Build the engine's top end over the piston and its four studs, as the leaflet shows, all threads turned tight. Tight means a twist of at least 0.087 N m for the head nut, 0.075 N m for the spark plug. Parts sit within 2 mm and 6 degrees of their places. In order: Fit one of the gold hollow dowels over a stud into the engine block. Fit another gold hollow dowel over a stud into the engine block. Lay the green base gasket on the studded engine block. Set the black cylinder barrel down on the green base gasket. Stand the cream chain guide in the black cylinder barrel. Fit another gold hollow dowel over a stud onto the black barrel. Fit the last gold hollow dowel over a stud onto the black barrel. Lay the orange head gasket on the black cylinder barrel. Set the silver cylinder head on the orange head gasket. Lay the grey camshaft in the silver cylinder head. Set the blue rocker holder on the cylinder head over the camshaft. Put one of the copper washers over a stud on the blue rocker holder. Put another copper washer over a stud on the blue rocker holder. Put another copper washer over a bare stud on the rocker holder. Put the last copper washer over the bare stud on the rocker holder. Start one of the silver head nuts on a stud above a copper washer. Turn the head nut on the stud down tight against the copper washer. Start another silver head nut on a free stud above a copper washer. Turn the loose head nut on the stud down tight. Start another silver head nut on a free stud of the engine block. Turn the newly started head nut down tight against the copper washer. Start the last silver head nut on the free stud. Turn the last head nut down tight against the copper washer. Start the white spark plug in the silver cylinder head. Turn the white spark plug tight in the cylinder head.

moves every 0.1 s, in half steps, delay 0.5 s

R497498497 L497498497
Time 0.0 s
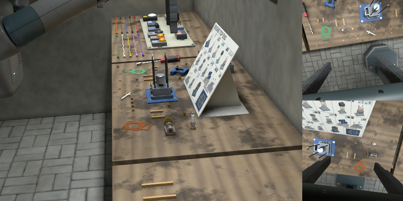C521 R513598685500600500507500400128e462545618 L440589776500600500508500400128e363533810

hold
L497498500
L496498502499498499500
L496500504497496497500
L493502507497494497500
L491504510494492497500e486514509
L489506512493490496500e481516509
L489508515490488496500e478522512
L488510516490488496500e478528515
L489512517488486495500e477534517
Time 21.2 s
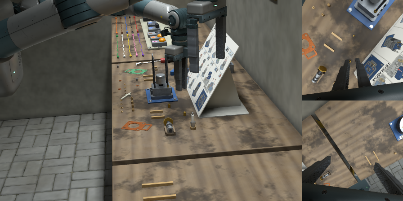C521 R534598570500600501442501419128e453549549 L520659687499600501564500577018e460581748

hold
hold
hold
hold
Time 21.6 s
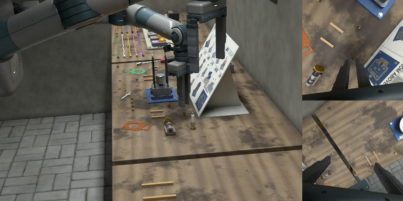C521 R534598570500600501442501419128e453549549 L522671681499600500564500577018e462589740

hold
R496496504 L497498503
L497498506
hold
R496496504
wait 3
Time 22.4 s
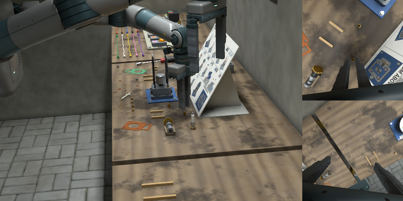C521 R534598570500600501442501419128e453549549 L522673681499600500564500577018e462591740

L499510501
L499522501
L497530500
L497526500
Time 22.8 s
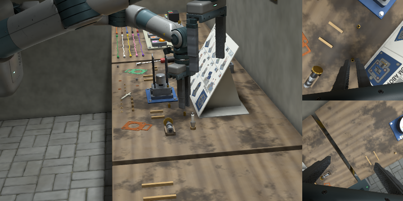C521 R534598570500600501442501419128e453549549 L522673681499600500564500577018e462591740

L497518500
L499512501
hold
hold
hold
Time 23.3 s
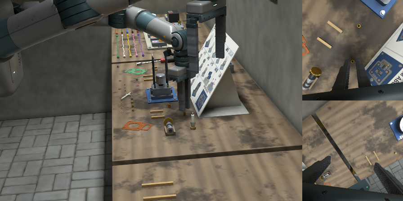C521 R534598570500600501442501419128e453549549 L522675681499600500564500577018e462593740

L496498502499500499482
hold
hold
hold
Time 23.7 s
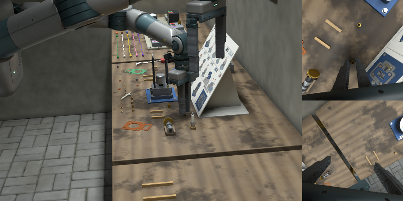C521 R534598570500600501442501419128e453549549 L522679681499600500564500577018e462594739

L499498501
hold
hold
hold
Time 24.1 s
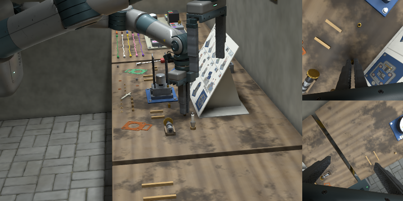C521 R534598570500600501442501419128e453549549 L522679681500600500564500577009e462594740

L497472500
L497440500
L499398501
L496368504
L493350510
L488344519
L475356545
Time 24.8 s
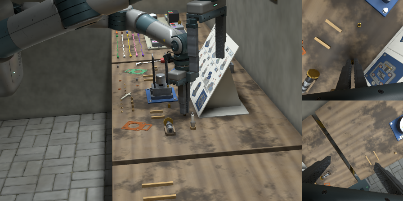C521 R534598570500600501442501419128e453549549 L522679681500600500564500577009e462594740

L460372574501500501500e469426569
L446396607e458438597
L435416625
L430436636
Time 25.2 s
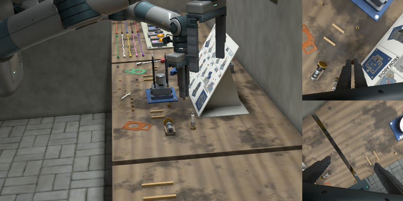C521 R534598570500600501442501419128e453549549 L522659681500600500564500577009e462583742

L427450639
L426464644
L426476644
L430490636
